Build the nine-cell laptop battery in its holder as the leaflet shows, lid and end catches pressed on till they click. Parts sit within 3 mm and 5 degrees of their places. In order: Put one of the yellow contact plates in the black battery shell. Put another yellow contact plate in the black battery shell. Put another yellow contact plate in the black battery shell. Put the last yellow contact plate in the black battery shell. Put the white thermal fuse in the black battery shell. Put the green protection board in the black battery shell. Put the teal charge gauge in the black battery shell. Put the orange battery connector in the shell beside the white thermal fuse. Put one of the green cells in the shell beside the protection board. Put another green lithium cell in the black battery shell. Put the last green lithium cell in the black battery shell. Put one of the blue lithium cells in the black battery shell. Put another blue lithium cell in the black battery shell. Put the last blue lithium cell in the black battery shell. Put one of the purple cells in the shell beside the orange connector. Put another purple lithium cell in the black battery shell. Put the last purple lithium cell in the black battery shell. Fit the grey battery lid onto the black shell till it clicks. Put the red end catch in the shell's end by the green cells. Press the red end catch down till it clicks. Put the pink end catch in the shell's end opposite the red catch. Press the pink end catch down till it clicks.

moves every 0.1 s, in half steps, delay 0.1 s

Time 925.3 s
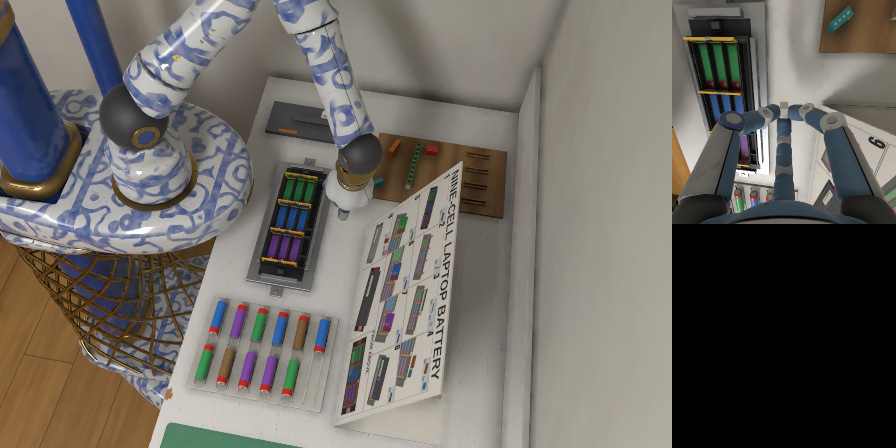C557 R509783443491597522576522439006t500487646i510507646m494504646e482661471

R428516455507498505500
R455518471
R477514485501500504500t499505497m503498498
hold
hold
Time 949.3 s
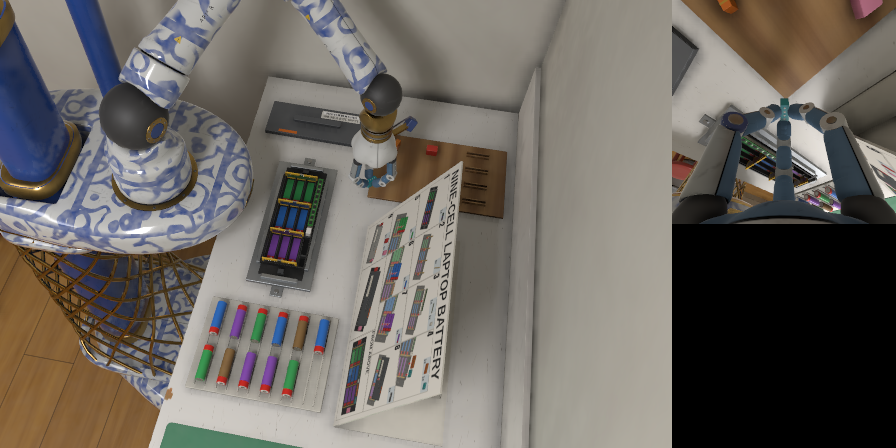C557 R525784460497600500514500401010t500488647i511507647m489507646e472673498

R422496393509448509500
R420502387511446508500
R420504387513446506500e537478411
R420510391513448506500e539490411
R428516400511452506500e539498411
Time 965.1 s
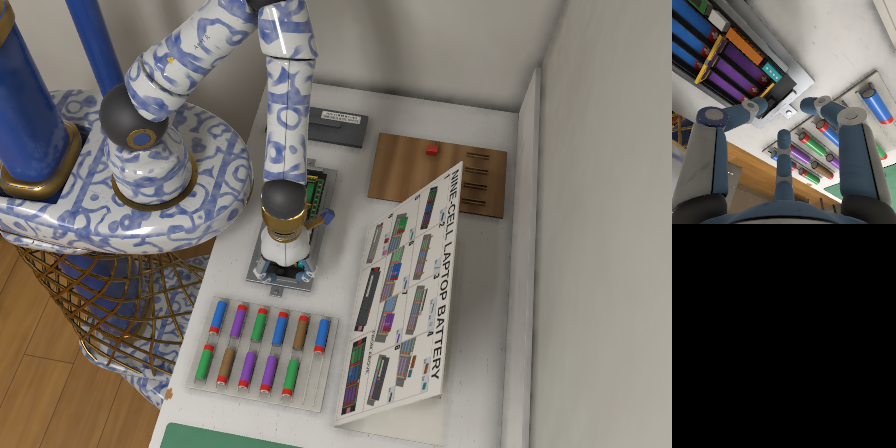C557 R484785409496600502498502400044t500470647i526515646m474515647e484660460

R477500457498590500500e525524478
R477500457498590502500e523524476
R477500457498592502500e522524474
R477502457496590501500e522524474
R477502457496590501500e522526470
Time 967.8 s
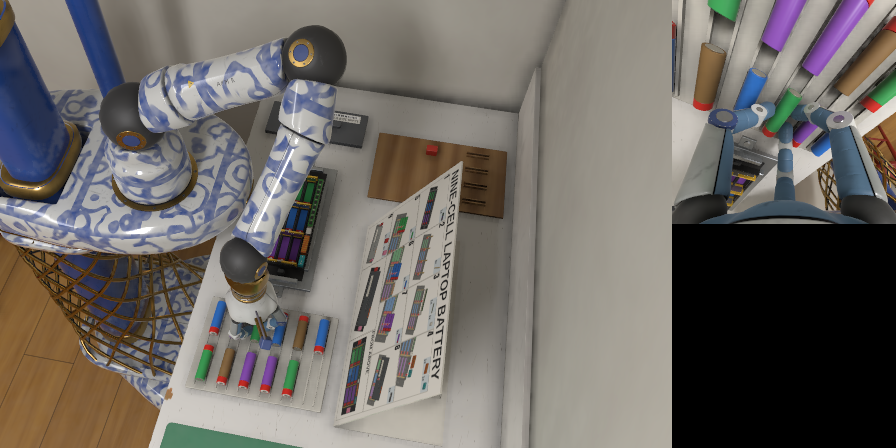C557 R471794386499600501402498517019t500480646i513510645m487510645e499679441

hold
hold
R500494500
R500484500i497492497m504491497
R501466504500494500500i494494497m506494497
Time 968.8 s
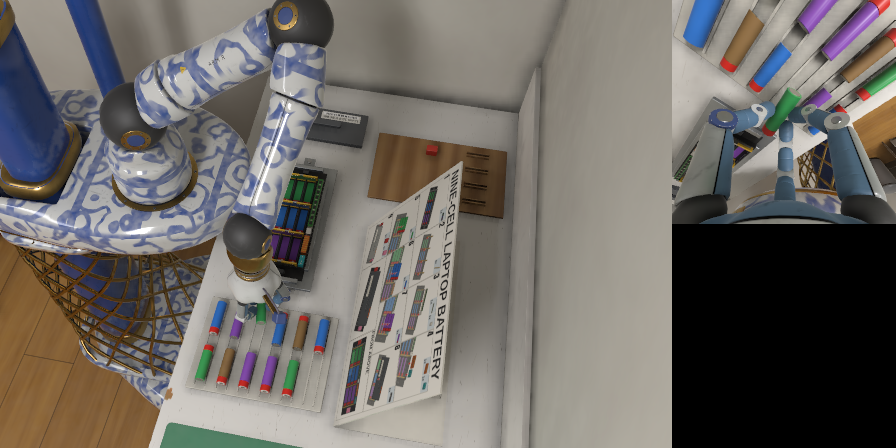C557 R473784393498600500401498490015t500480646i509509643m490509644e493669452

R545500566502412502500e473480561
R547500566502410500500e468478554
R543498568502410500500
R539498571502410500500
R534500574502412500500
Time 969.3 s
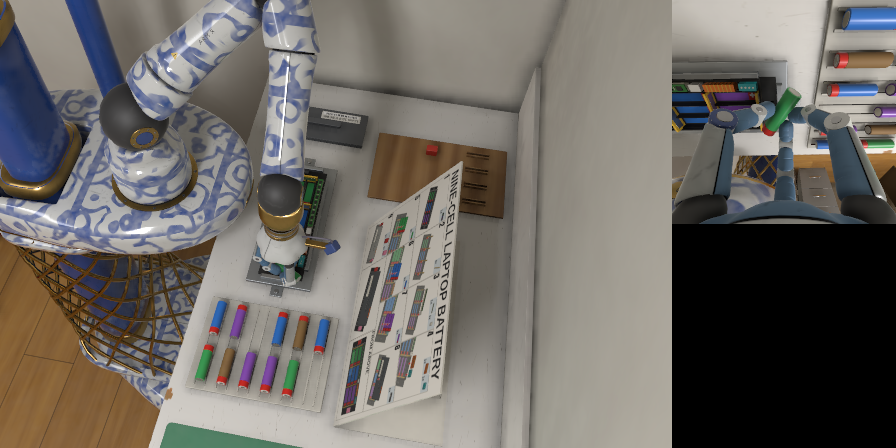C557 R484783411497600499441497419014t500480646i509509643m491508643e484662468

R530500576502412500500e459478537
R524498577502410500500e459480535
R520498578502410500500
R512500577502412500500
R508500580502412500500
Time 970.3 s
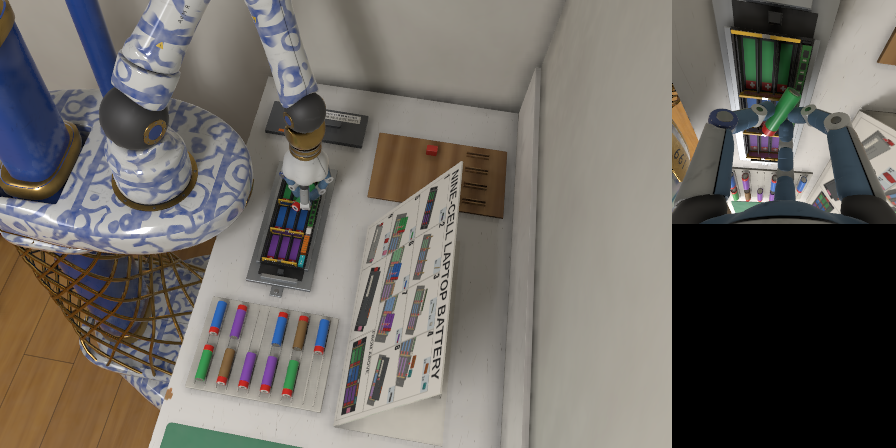C557 R493784453499600497588499452014t500480646i509509643m491509643e463651481

R505514532502464500500e508504501
R504510515502482500500e508504499
hold
hold
hold
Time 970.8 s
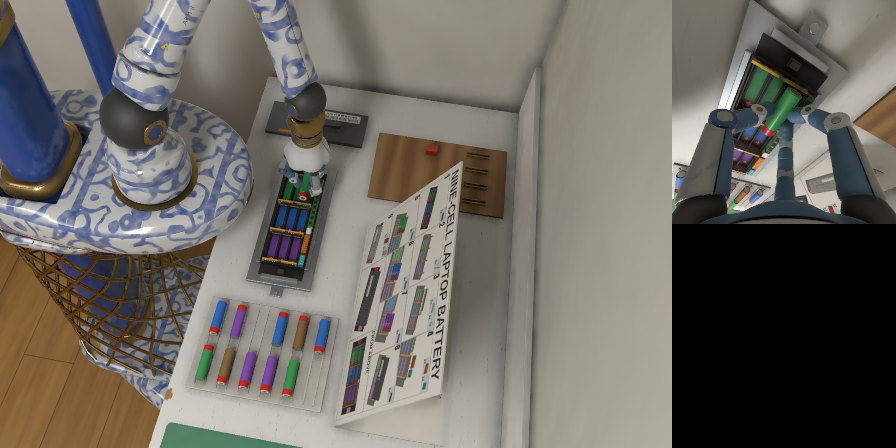C557 R494788461500600498599500483014t500480646i509509643m491508643e463652482

hold
hold
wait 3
R500502500
R502506498498502500500
R502508498496502501500
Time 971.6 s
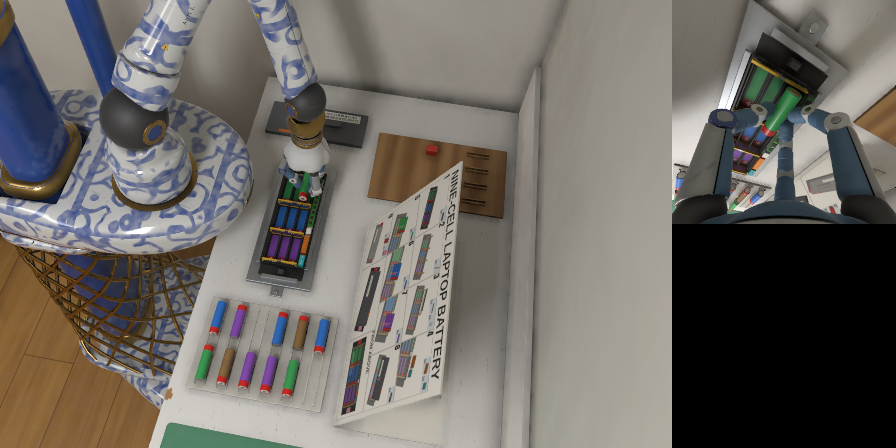C557 R494788461500600498598500483014t500480646i509509643m491508643e464652482

R502508500
R502508500498500500500
R500508500
hold
R500502500
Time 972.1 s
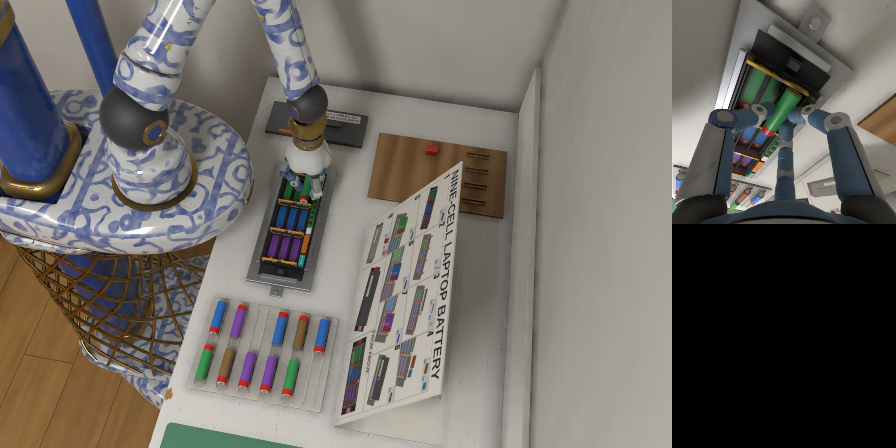C557 R495790461500600496598500482014t500480646i509509643m491508643e465654484

hold
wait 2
R500498500t500508496i499496498m502496498
R500496500t500501499i506500501m494500501
R500490500t500493500i514505503m486505503
R498484498t500491500i516506503m484506503
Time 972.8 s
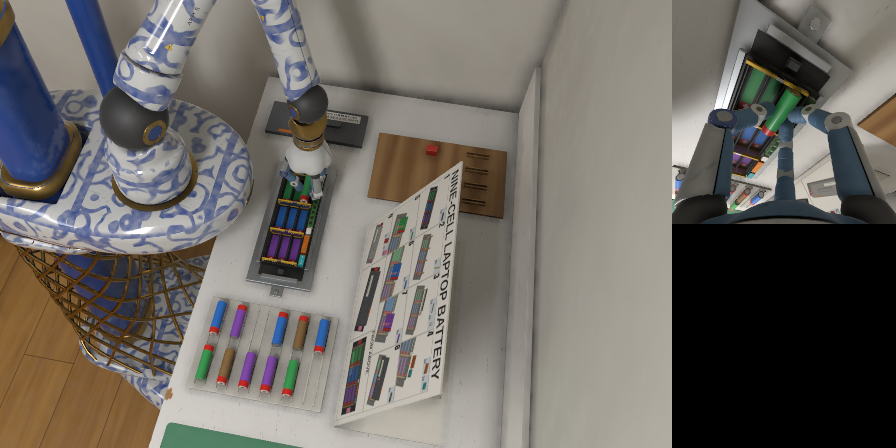C557 R495790461500600496598500482016t500479646i510509643m490509644e465654484

R497478494500504500500t500491500i512506502m488506502
R496474486500512500500t500496500i506503501m494503501
R496482462500534500500
R496492434498556502500
R498498407498574502500e537516488
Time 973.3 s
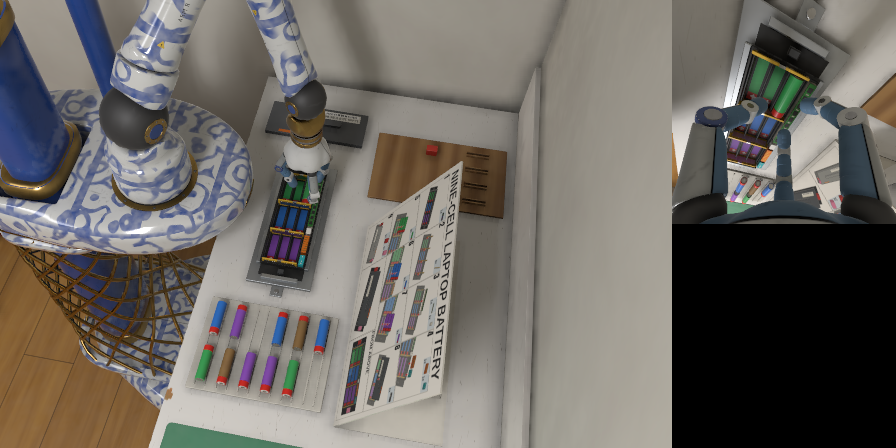C557 R494785457500600496595499470044t500470646i525515646m474515647e462651482

R500500395498584500500
R493500390496590501500
R484500387496592501500
R473500391496590499500e553526461
R465500394496590499500e552528457
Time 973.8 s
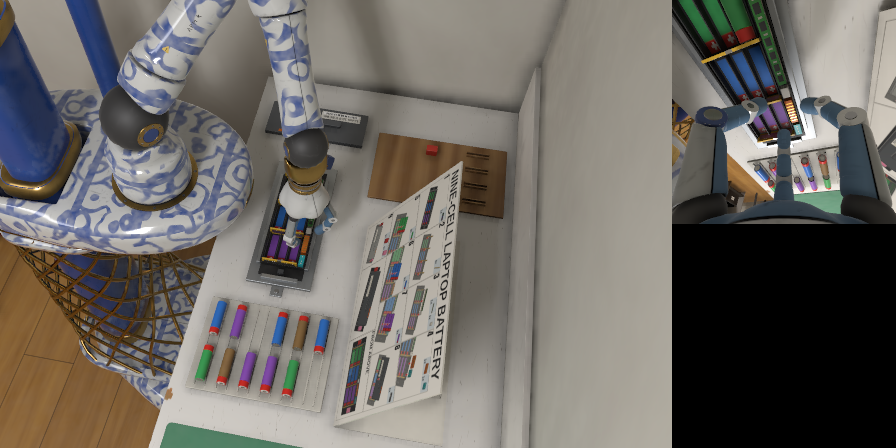C557 R492785429496600496545499411044t500470646i526515646m474515647e474656475

R456500398498590500500e550528448
R446500401498590500500e545526438
R437500407496590499500e540524431
R432500414496588499500e537524425
R425500419498590498500e530524418
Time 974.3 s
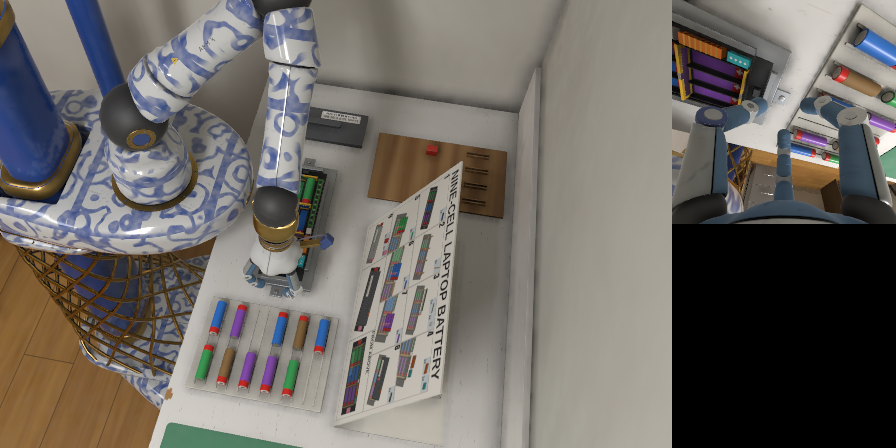C557 R478785402495600499462497408044t500470646i526515646m474515647e488663459

R417500424498590498500e522526409
R412502431498590498500e516526406
R413504433498590498500e509528399
R427508424498586498500e504536398
R447514417498580498500e501542403
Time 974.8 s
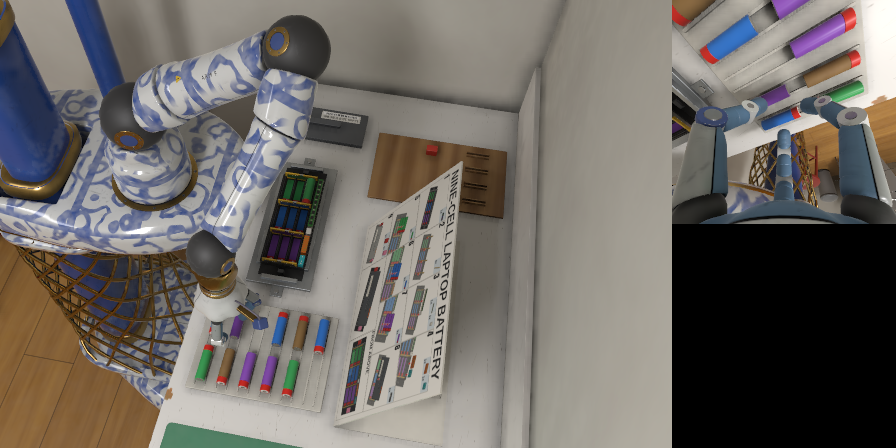C557 R456785382497600501405497469044t500470646i526515646m474515647e493670433

R465516435498560498500e498538425
R479516459498538500500
R491510481498518500500
R497504494
R500502498
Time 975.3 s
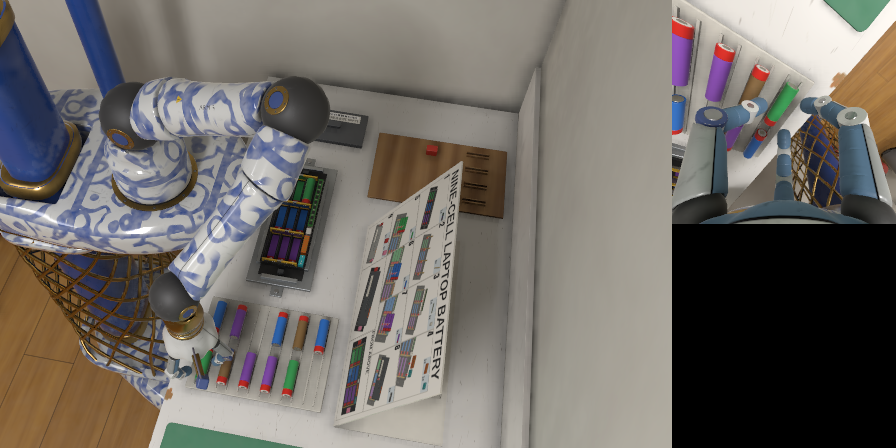C557 R447789367498600501402498518044t500470646i526515646m474515647e493678415

hold
hold
hold
hold
R500506502t500505500i496497500m505497500
R501514504t500511500i491494500m510494500
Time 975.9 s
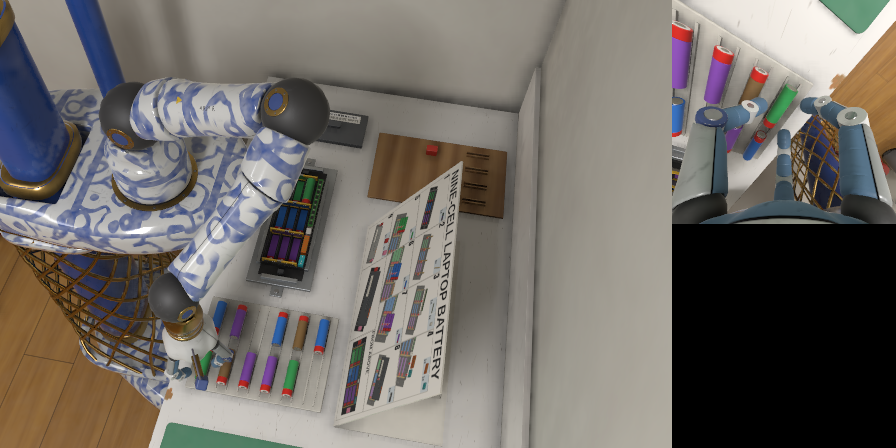C557 R447789367499600501402498517044t500470646i526515646m474515647e493679415

R501520504t500511500i490494500m511494500
R500522502t500501500i497499499m503498499
R498518500t500505498i493496497m507496497
R500510500t500501500i497498500m503498500
R500504500t500504499i496497499m504497499
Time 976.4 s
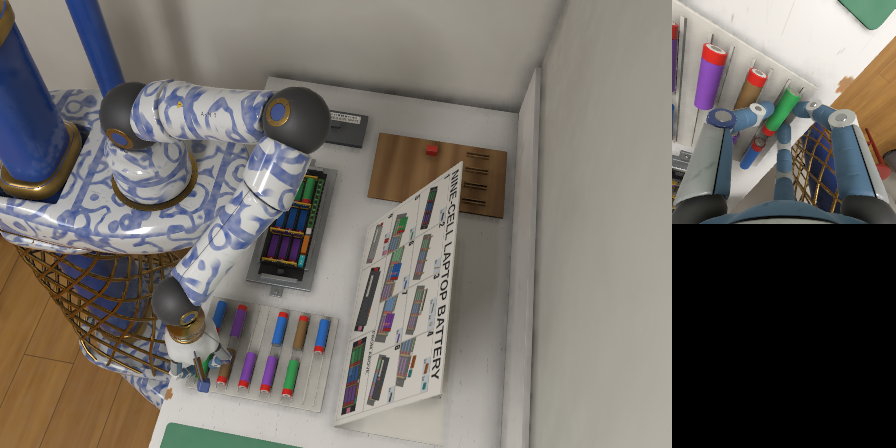C557 R447794368498600501402498517024t500478646i517510646m484510646e493681413

Rt500508497i494495497m507494496
Rt500511495i491493494m510492493
Rm509492495
Rt500511496i494492496m506492496
Rt500510496i496492497
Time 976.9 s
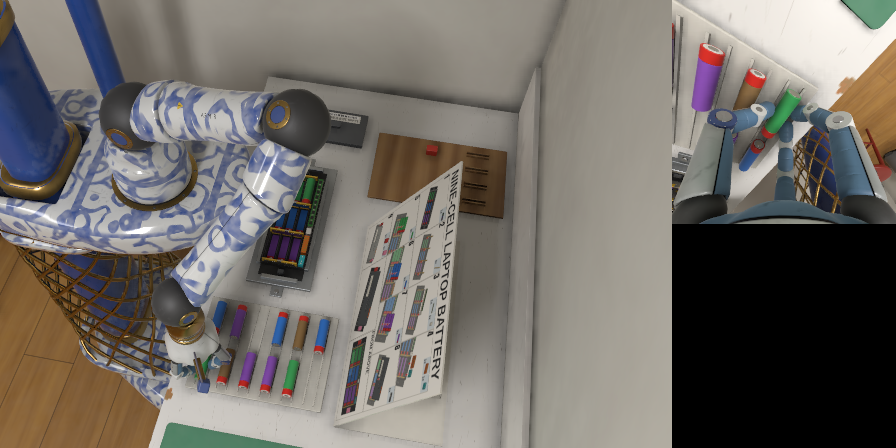C557 R447795368499600501402498517017t500480646i511510644m490509644e493682412

Rm504491497
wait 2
R502494500i497491498m503491497
R502484502
R503466508500494500500i494494496m507493495
R507452517500484500500
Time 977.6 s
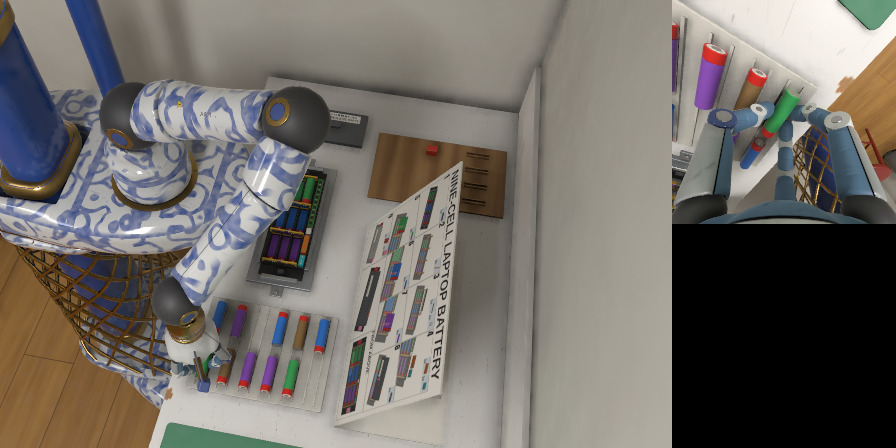C557 R447793368499600501402498517016t500479646i511508645m490508645e493680413

R517454542500462500500e498456563
R531466566500440502500
R547482582500424502500
R560494584502414502500m504493497
R573498576502410502500e491472597
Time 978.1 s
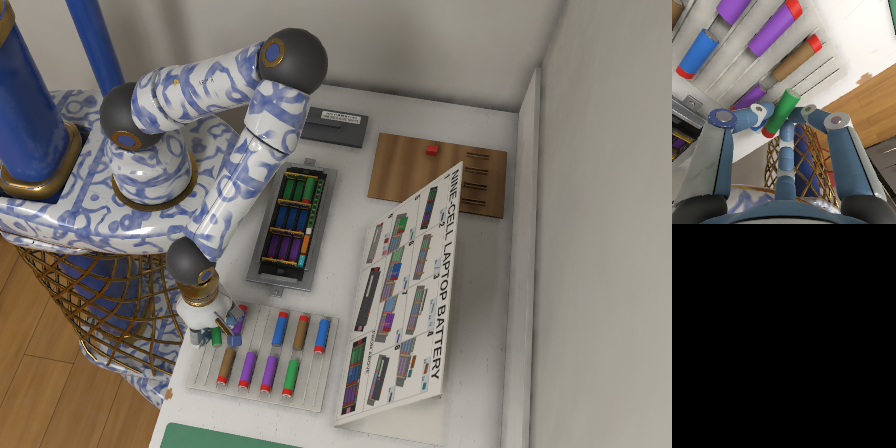C557 R454783381498600499403498474014t500479646i509509643m492509643e492668432

R582500570502410502500e487480595
R580500572502412502500e477478589
R575500577502412500500e470476580
R570500584502410500500
R563500589502410500500
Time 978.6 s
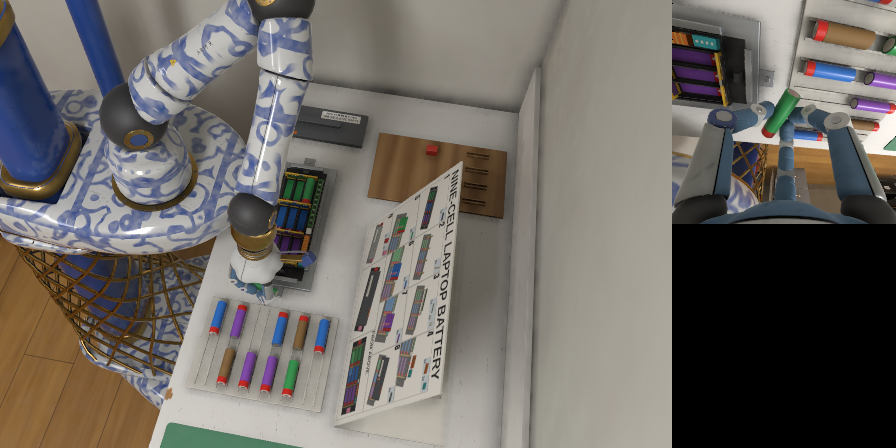C557 R475783401496600498456497410014t500479646i509509643m492509643e486661458

R553498595502412500500i497494498
R544498600502410500500e450476556
R534498602502410500500e449478548
R527500605504412499500e447476539
R517500607504412499500e448478530
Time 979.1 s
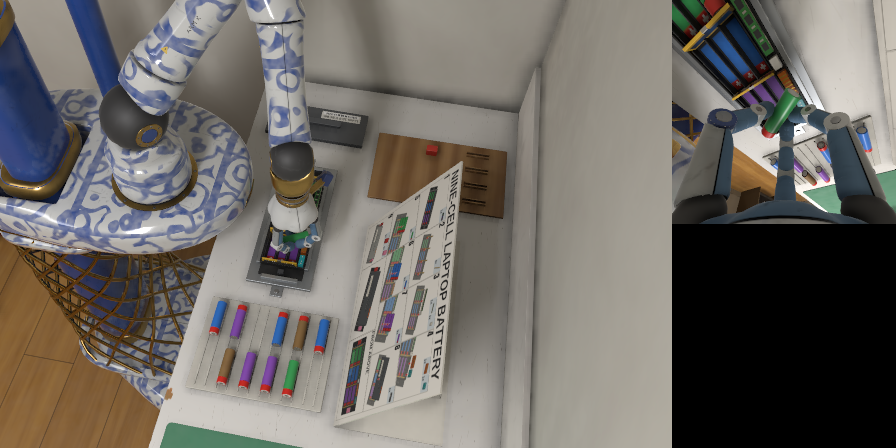C557 R488783427497600497539498408014t500479646i509508644m492509643e473655474

R507502606504412499500m503493497e451480526
R498508604504414499500
R493512596502422500500
R489514573502442500500
R491514544504464499500
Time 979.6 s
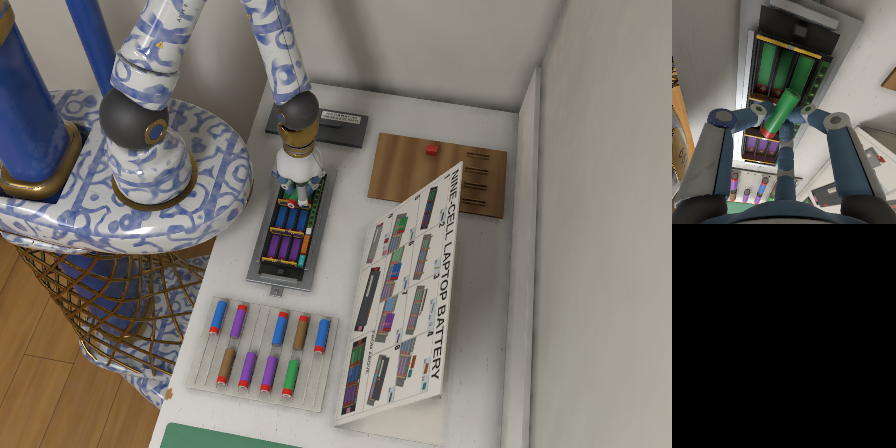C557 R490785456499600497594500466014t500479646i509508644m492509643e461650482

R495510519502482500500
R501506504
R500502502502500500500t500511495m502492497
hold
hold
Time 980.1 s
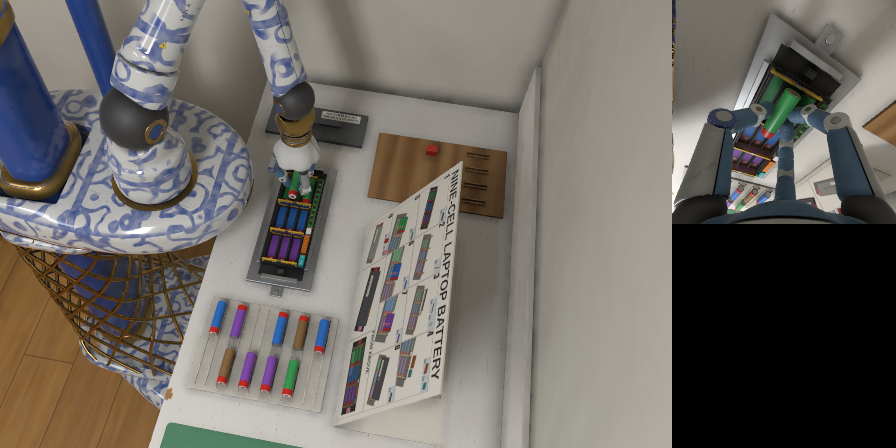C557 R489788462500600498599500483014t500479646i509508644m492508643e461651482

Rt500511496i496495497m505494497
hold
hold
hold
hold
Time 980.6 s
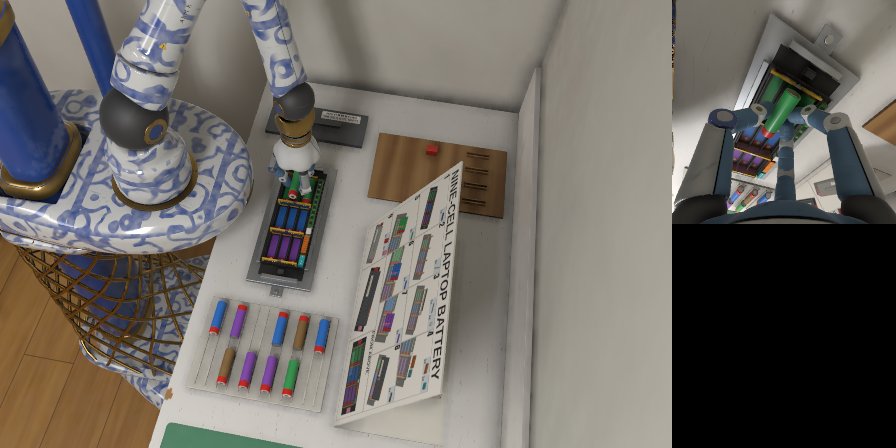C557 R489788462500600499598500483014t500479647i509509643m492509644e461650482

R500504500
R502508500
R502508500
R502508500
R500510500502500500500
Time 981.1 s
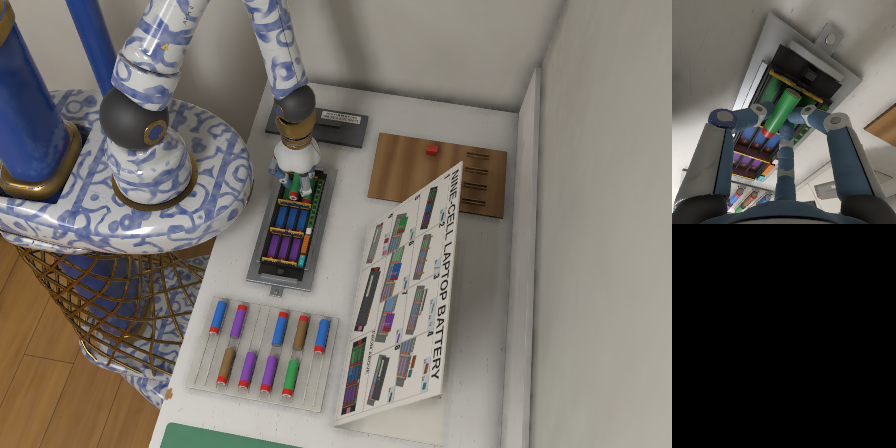C557 R489789462500600499598500482014t500479647i509509643m492509644e463651482

R500510500
hold
hold
hold
Rt500508497i498496498m503495498
R500496500t500503499i499499499m501498499
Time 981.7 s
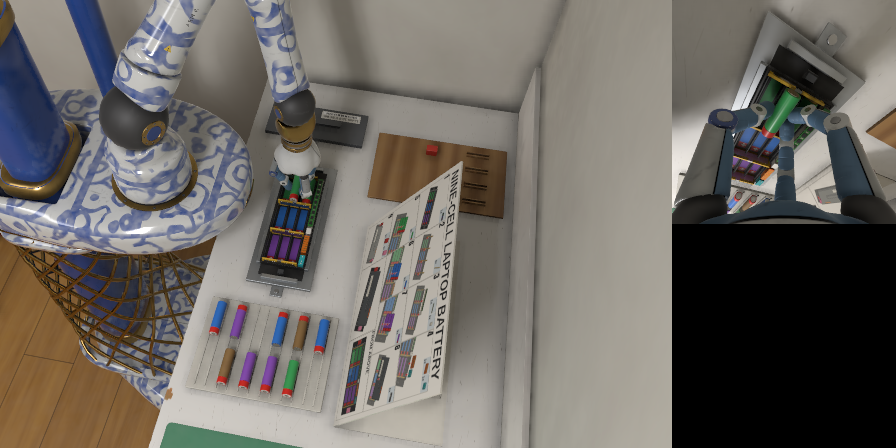C557 R489791462500600500598500482014t500479647i509509643m492509644e465652481

R500492500t500499500i501500500m499500500
R500486498t500499500i501501500m499501500
R501476494t500499500i502501500m498501500
R503470483t500498499i503501500m498501500
R507478452t500495499i507503501m492503501e499490484
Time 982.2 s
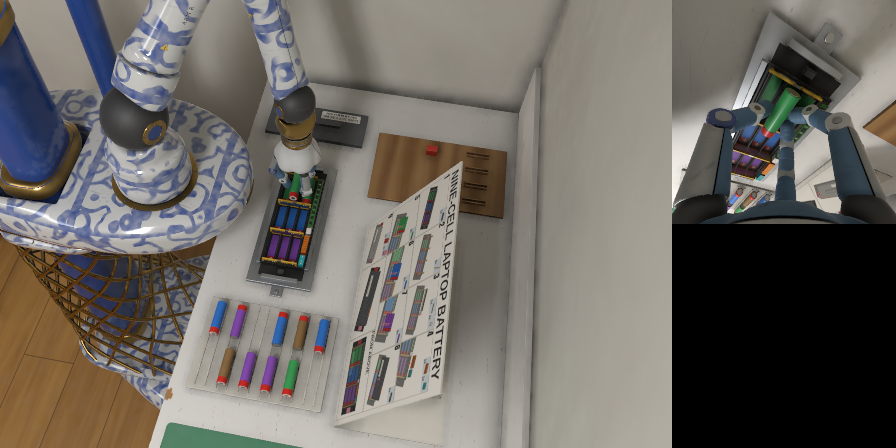C557 R489788461500600500598500483018t500477647i510510643m491510644e462650481

R512492419t500492500i512505502m487505502
R507500392498500500500t500495500i512504502m487504502
R501500374i509503502m490503502
R493498367e544506422
R489500366i503501501e541510423
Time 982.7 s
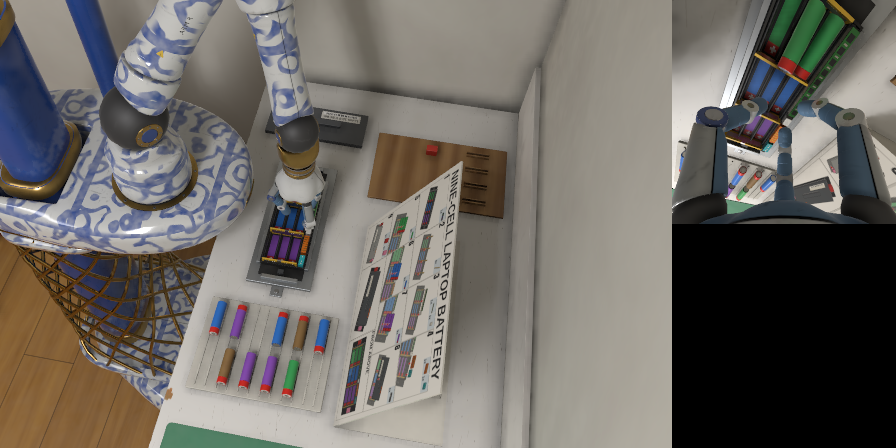C557 R491785439500600500598500483040t500470647i523514645m477514646e469649468

R493500367e541516425
R497500367m499500500e539522427
R499500365e539526427
R499500366e535530428
R502500368e533534426
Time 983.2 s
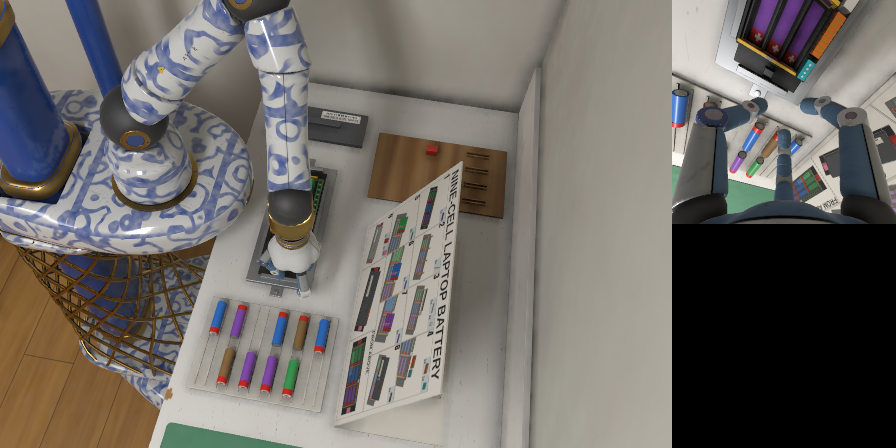C557 R489785402500600500598501483044t500470647i525515646m474515647e480654446

R502502370496500499500e529540425
R500508370
R500514381
R501516413498500500500
R502516445
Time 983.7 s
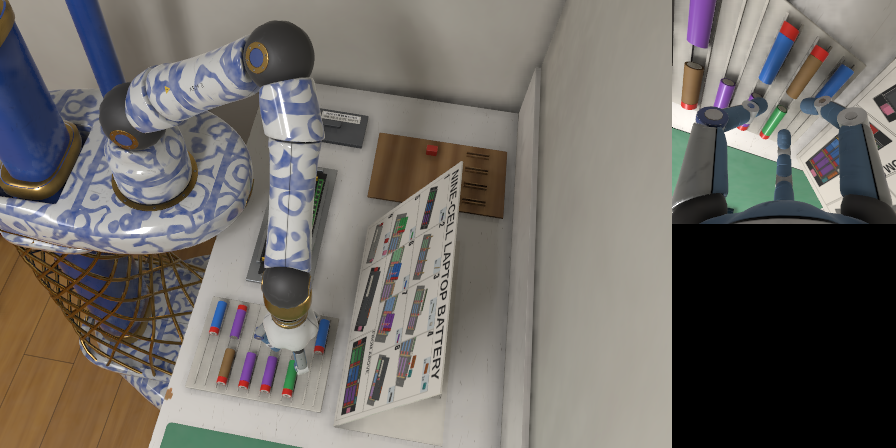C557 R489787367500600500598500483044t500470647i525515646m474515647e488665425

R502510475
R501504492
R500502500
hold
hold
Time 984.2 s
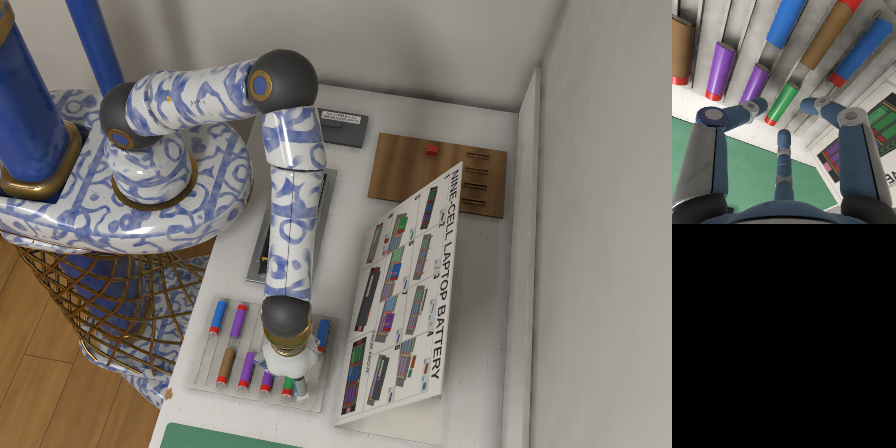C557 R489789360499600499599500483044t500470647i525515646m474515647e489669419

hold
hold
R500506500t500506500i496497500m505497500
R500514500t500511500i491494500m510494500
R500522498t500512500i490494500m510494500
R500524500t500502499i498499499m503498499e509518493
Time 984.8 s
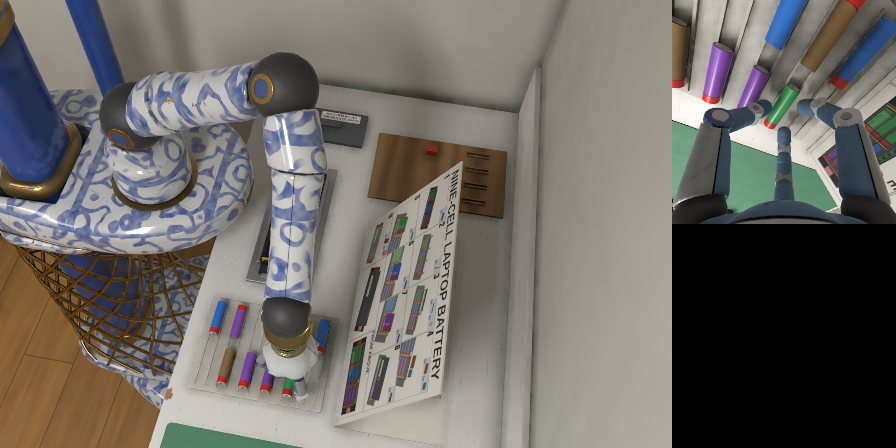C557 R489792360499600499598500483030t500478647i520512647m480512647e489670418

R500518500t500505498i493496497m507496497
R502510500t500506498i493495497m507495497
Rt500508498i492495497m508494497
R500504500t500509497i494494497m507494497
Rt500510496i495494497m506493496
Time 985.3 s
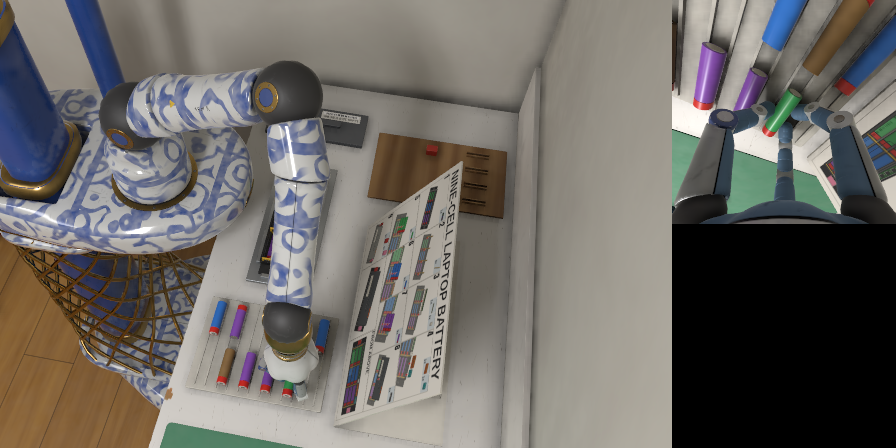C557 R489795360499600499599500483019t500480647i513510645m488510645e490673417

Rt500511496i495493497m506492496
Ri494492497
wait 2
R500498500i496491496m505491496
R500490500
R500478500
R500468500t500511495i494494496m506494496
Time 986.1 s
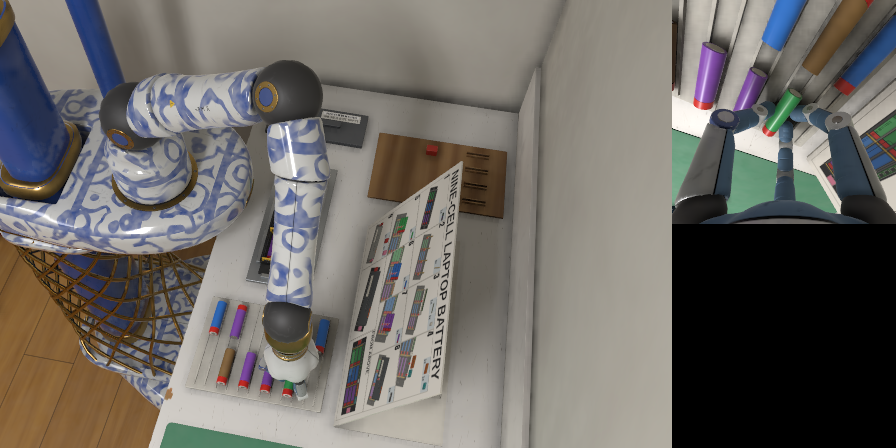C557 R489794360499600499599500483017t500480647i512509645m489509645e490672417

R500472500
R500482500
hold
hold
hold
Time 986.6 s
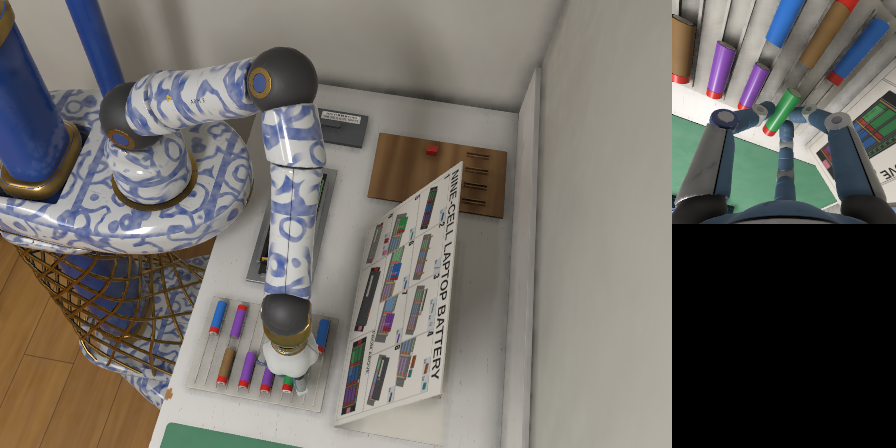C557 R489788360500600499598500483015t500480647i510509644m491509644e489669419

B497502500
B488506500
B477512500
R496496503 B469516500
B469516500
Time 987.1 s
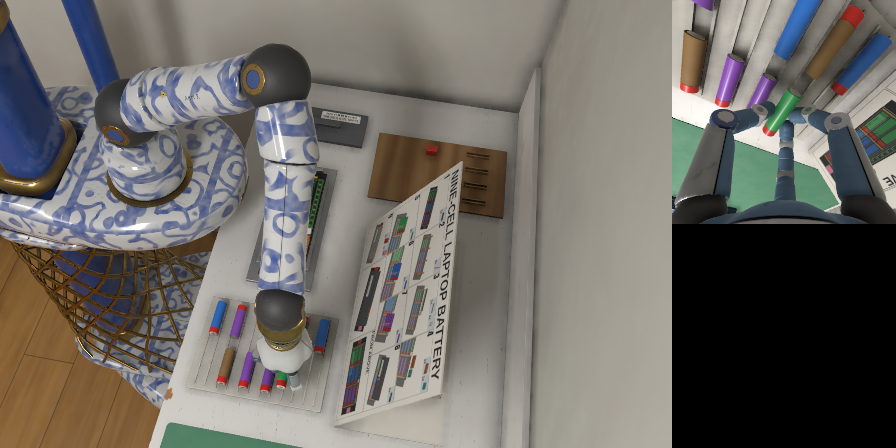C557 R485789363499600499598501483015t500480647i509509643m491509643e484669423

B476512500
B488506500
hold
hold
hold
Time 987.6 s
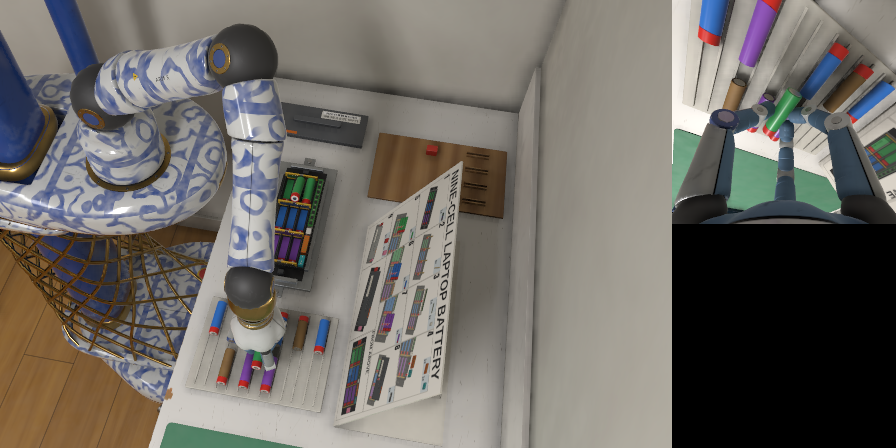C557 R475788370500600499599500483015t500480647i509509643m491509643e475669430

hold
hold
hold
R500492510
R502486524
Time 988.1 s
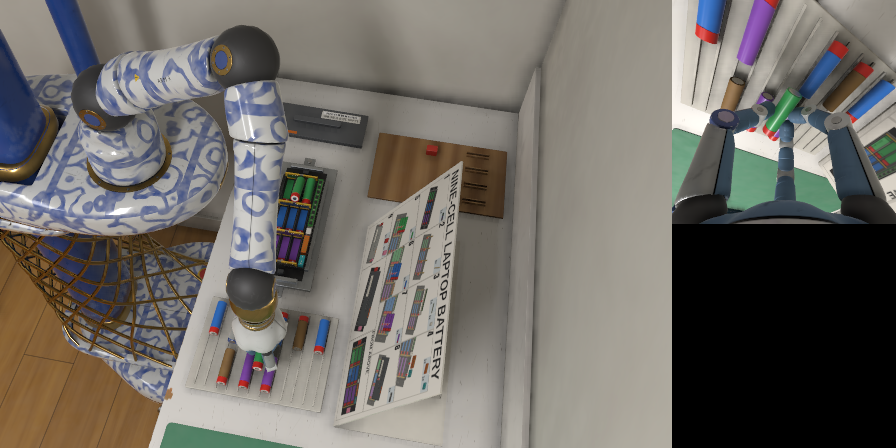C557 R476788370499600499598500483015t500480647i509509643m491509643e475669430

R504478554
R507474582
R508482604e485460575
R510494614e486468577
R510500618e481470576
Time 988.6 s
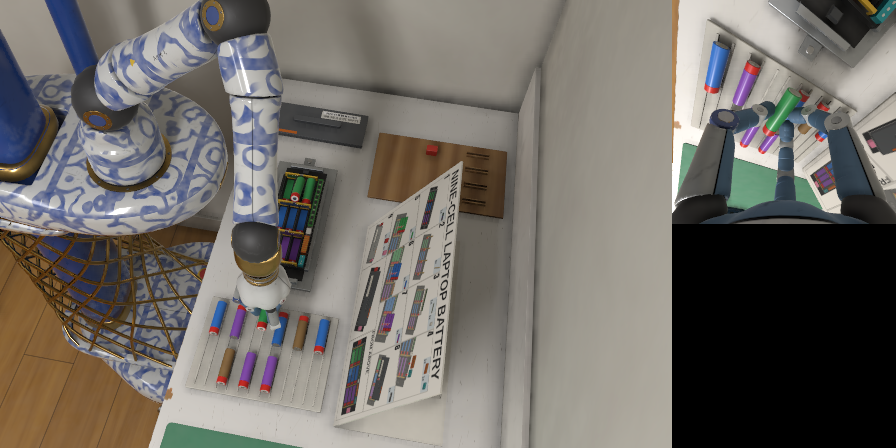C557 R477783390500600498598500483014t500480647i509509643m491509643e472660443

R510500618e477474572
R510500618e475476573
R510500616e473480571
R508500616e469484572
R508500616e466486570
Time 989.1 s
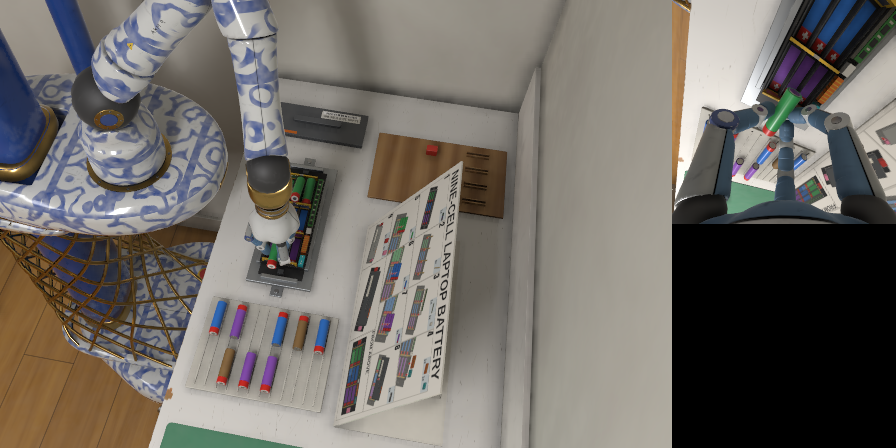C557 R480783422500600498598500483014t500480647i509509643m491509643e465653463

R508500616e464490568
R510502616e466496568
R510508614e470502565
R508514604e475508559
R506516578e486512543
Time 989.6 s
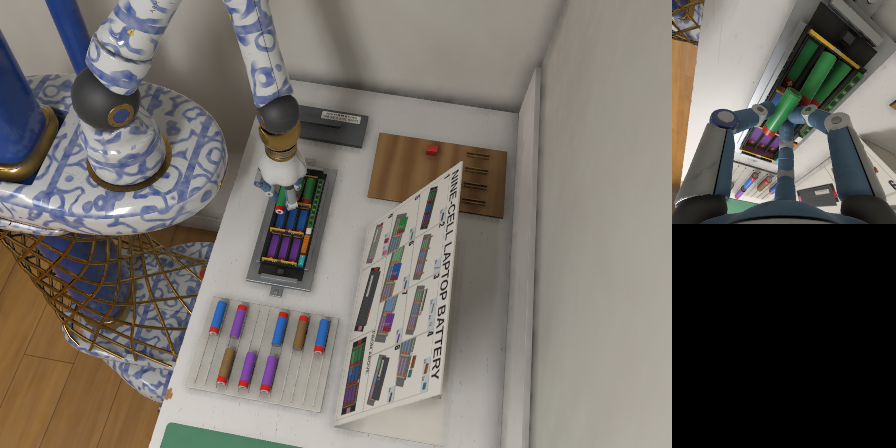C557 R483785453500600497598500483014t500480647i509509643m491509643e456651483

R503516548e498510525
R503510522504500499500e503506508
R501504506e504502499
Re502500498
R500500500
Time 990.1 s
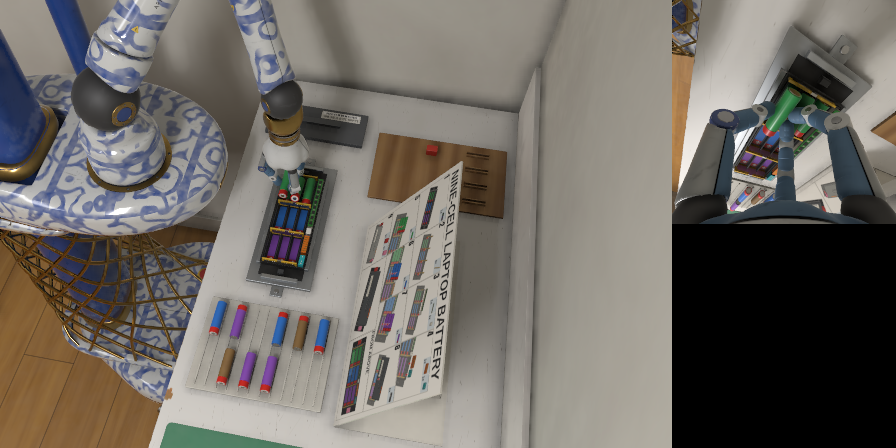C557 R483788462500600499598500483014t500480647i509509643m491509643e454653490

hold
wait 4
R500502500498500500500
R500506500498502500500
R498508500498502500500
R500510500498502500500
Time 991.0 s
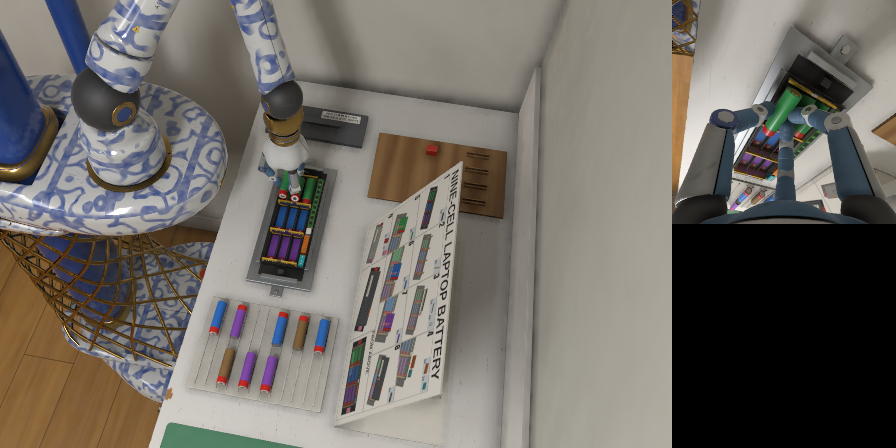C557 R483788463500600498598500482014t500480647i509509643m492509643e455654491

R500508500
R500508500
R500506500
R500504500
hold
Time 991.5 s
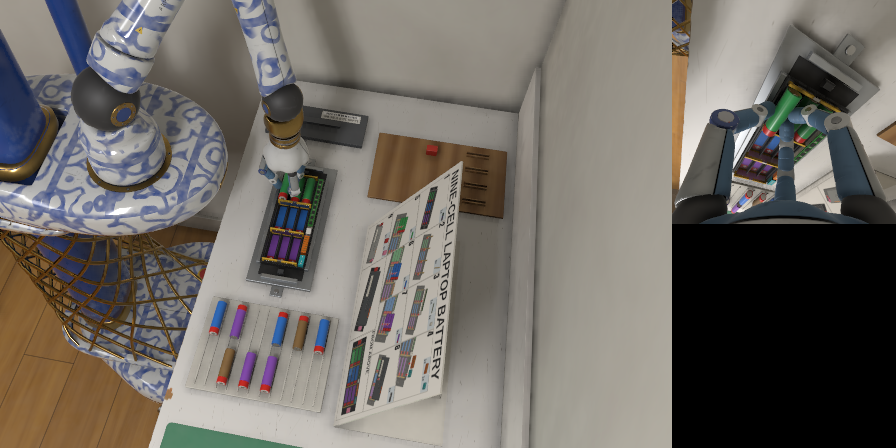C557 R483791463500600497598500481014t500480647i509509643m492509643e457656491

hold
hold
R500498500
R500496500t500507496i500497499m500497499
R500492500t500499498i509501502m491502502
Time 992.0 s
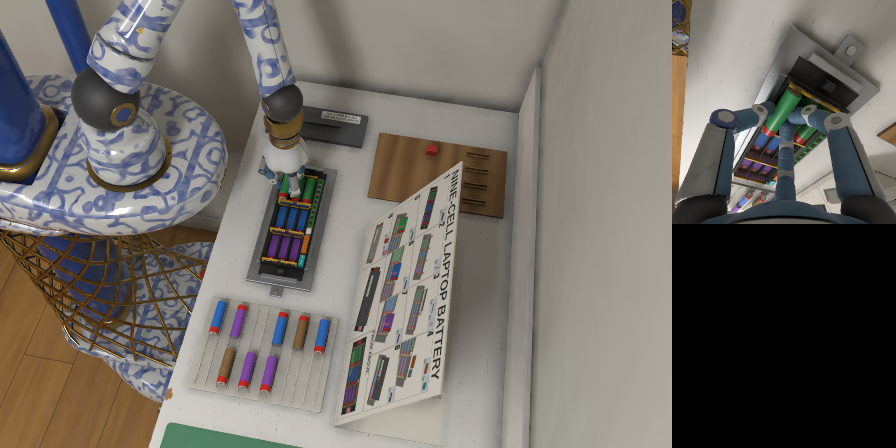C557 R483791463500600497598500481014t500480647i509509643m492509643e457656491

R500486498t500491499i516505503m484506503
R497476494t500490500i516506503m483506503
R494472485t500492501i511505502
R486480460t500497501i505503501m495502501
R481492428
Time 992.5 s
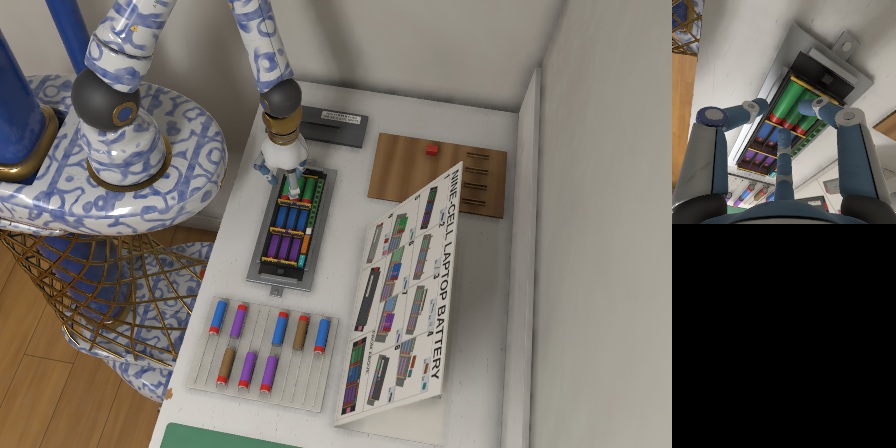C557 R483786461500600497598500481042t500470646i524514646m476515646e453652490

R480498400
R482500387e537498425
R475500382e534502422
R465500382e527502417
R454500386e519500414
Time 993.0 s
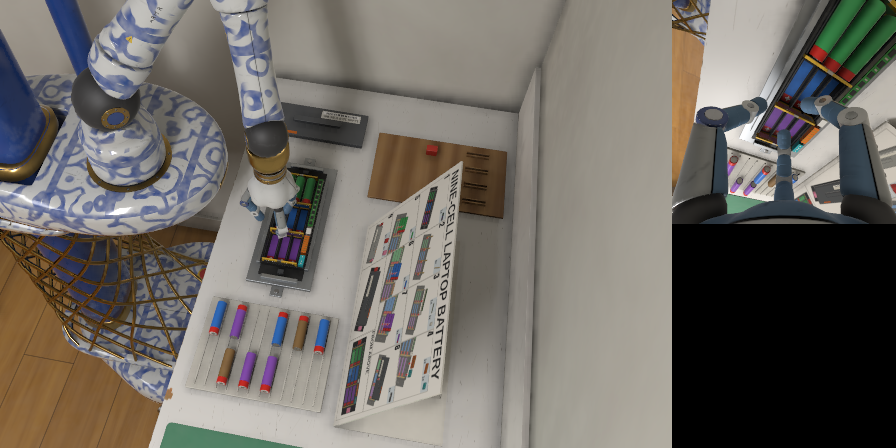C557 R477785435500600498598500481045t500470647i526515647m474515647e460650471

R445500391500498500500e511502413
R435500397e504504412
R434504399e502508413
R442510400e507518414
R454514402e512526421
